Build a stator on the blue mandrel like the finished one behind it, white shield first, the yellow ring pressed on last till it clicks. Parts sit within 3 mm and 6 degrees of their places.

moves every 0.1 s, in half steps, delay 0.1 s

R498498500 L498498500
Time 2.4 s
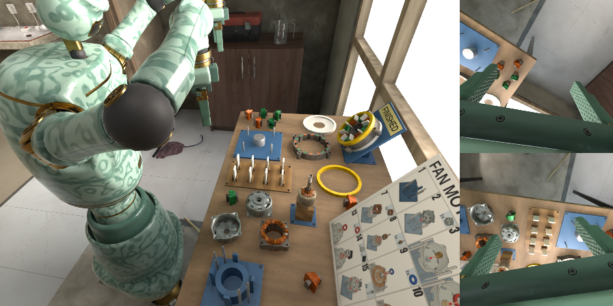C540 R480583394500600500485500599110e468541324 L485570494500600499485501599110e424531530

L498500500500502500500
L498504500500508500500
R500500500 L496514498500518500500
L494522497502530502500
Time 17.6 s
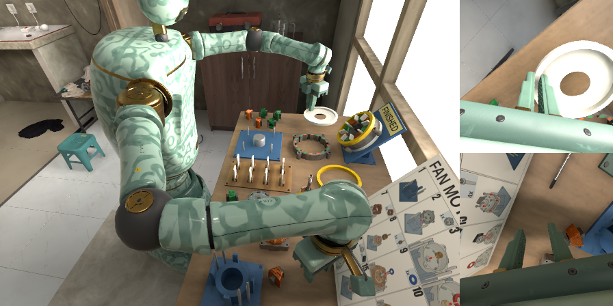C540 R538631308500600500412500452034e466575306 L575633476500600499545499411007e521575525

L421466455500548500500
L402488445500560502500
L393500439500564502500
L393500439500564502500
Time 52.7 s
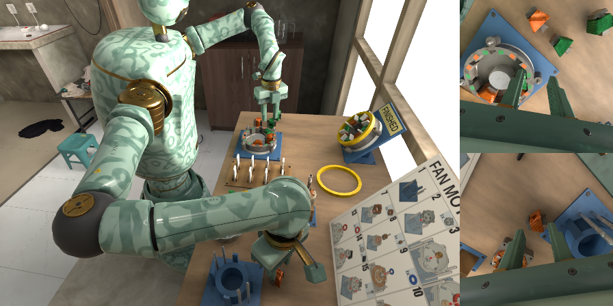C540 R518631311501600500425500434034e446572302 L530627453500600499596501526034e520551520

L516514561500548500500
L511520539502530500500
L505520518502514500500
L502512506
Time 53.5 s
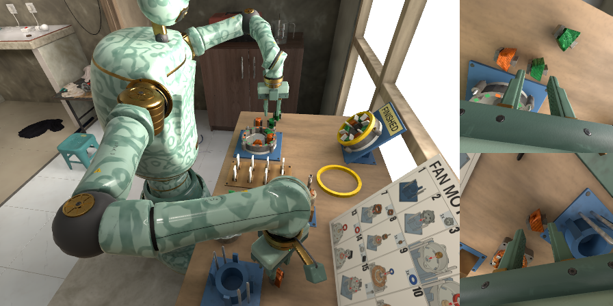C540 R518631311501600500425500434034e446572302 L534631465499600499600501495034e517559534

L500532500
L498536500
L498528500
L500514500500500500500
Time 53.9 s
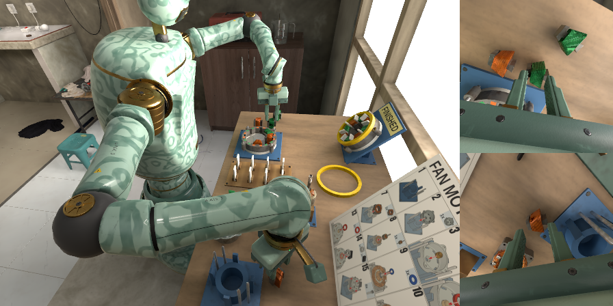C540 R518631311501600500425500434034e446572302 L534637465500600499600500496026e517562533

L498504500500500500474
hold
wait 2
L500496500
L500480500
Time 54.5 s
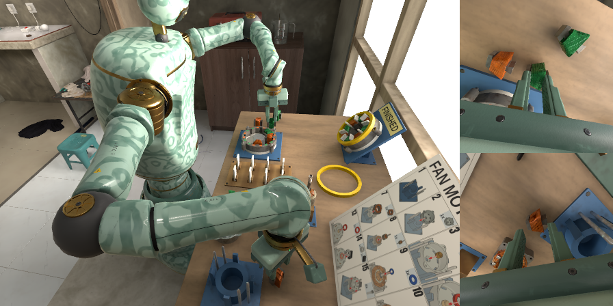C540 R518631311501600500425500434034e446572302 L534638464500600499600500496018e518563533

L500456500
L496436496500504500500
L495428486500510500500
L489438459500530500500
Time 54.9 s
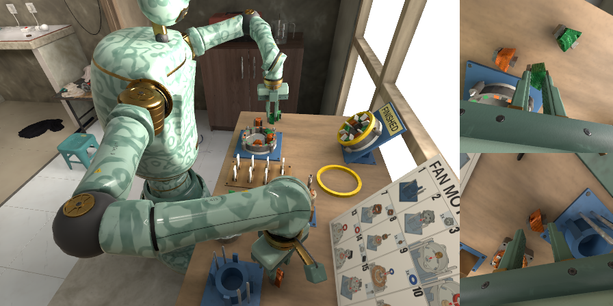C540 R518631311501600500425500434034e446572302 L534630464500600499600500495018e517559533

L481458429502552500500
L475478407502568500500
L473492400500574500500
L473498402498574500500
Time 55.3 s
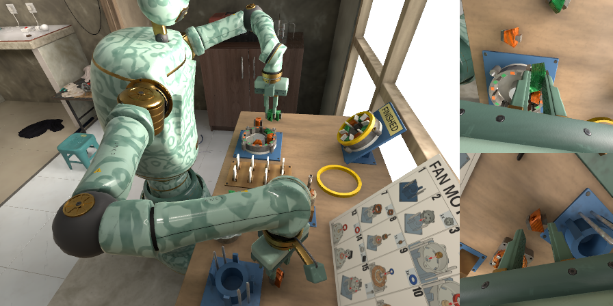C540 R518631311501600500425500434034e446572302 L530621451500600500592500462018e520554522

L473502408498570500500
L479514423500558500500
L484526443500542500500
L492532470498522500500
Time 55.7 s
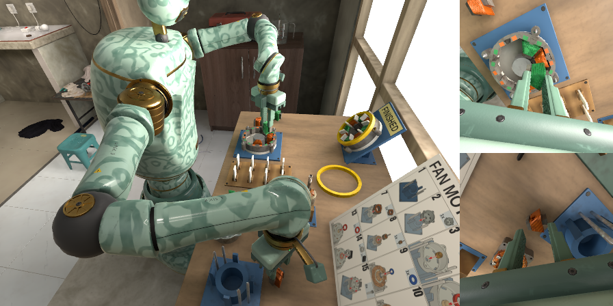C540 R518631311501600500425500434034e446572302 L525622432499600500563501422018e524559504

L495530490
L498518500
L500506502
hold
